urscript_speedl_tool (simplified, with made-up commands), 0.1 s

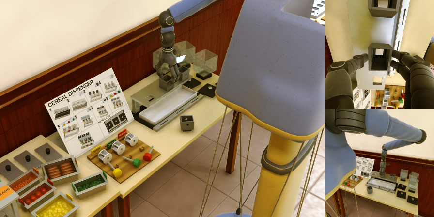R 36 1328 2044, -1 100 -1, 76 -1 -65, 58, tips 0 -41 176, 15 39 178, -15 39 178. Base. Camera 1522, 1 60 80, 100 -1 0

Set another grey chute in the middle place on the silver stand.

speedl(in_tool([0.000, 0.001, -0.059, 0.00, 0.00, 0.00]), a=5)
rq_move(136)
set_thumb([0.000, -0.025, 0.000])
set_index([0.000, 0.024, 0.000])
set_middle([0.000, 0.024, 0.000])
set_base([0.000, 0.000, 0.00])
